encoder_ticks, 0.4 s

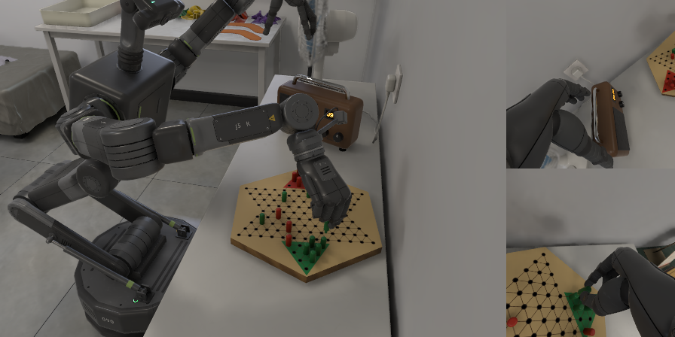R joints 129 35 -104 71 71 -85 75, 706 -296 94, 0 0 -100, 76 -65 0, 0, tips 15 35 124, 16 57 126, 6 44 63, -10 41 56, -22 41 51. L joints 154 33 -85 87 98 -100 55, 512 138 330, 0 0 -100, -100 0 0, 96, tips 15 12 123, 21 -106 124, 4 -106 125, -13 -107 122, -28 -104 102. Torso joints 105. Base. Camera 734 -895 625, -24 78 -57, 96 29 0
3518,2446,860,2860,2860,1086,2905,0,15,35,124,16,57,126,6,44,63,-10,41,56,-22,41,51,3798,2425,1076,3039,3160,908,2675,96,15,12,123,21,-106,124,4,-106,125,-13,-107,122,-28,-104,102,105,0,0,2048

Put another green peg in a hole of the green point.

3535,2570,838,2987,2843,1099,2913,0,16,47,120,18,45,122,6,45,62,-10,44,55,-22,42,51,3798,2424,1076,3037,3159,908,2674,96,15,12,123,21,-106,124,4,-106,125,-13,-107,122,-28,-104,102,105,0,0,2048
